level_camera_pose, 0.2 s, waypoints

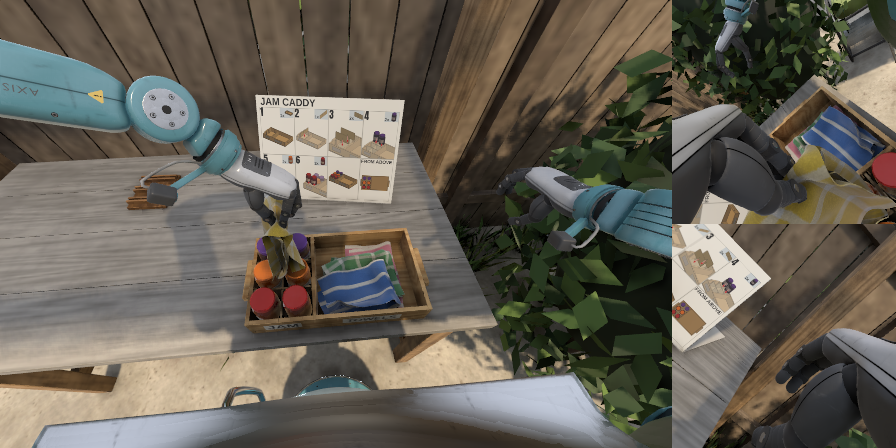R 355 371 330, -3 94 34, -8 -34 94, 50, tips 15 14 124, 21 79 125, 4 79 125. L -98 344 268, 0 100 0, -100 0 -9, 0, tips 15 -34 125, 21 -49 125, 3 -49 125. Base. Camera 1393, 0 80 60, 100 0 0
R589593332497594534492466594050t500500500i500500500m500500500 L475586317500600500400500491000t500500500i500500500m500500500 B500500500

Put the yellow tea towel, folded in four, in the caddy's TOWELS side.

Rm500501500 L482591317498600500400498491000t504462483i497524487m503512493
